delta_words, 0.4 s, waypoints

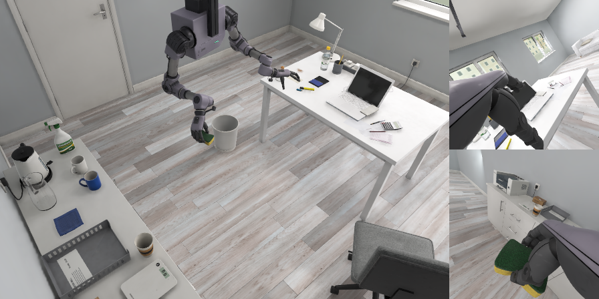R -117 1326 1479, 27 95 -14, -42 -1 -91, 44, tips 15 11 125, 22 70 126, 5 69 126, -12 65 122, -32 64 110. L 463 1314 2039, 56 83 -1, -83 55 -7, 96, tips 15 12 123, 26 -105 124, 5 -106 125, -16 -106 122, -40 -102 103. Base. Camera 2336, 0 69 72, 100 0 0

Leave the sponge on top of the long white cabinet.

R right 1 away 1 tipaway 0 close 15t499509499i500496500m500498499r500497499l500500500 L right 1 up 1 away 1 tipaway 0t500500500m500500500 B500481483
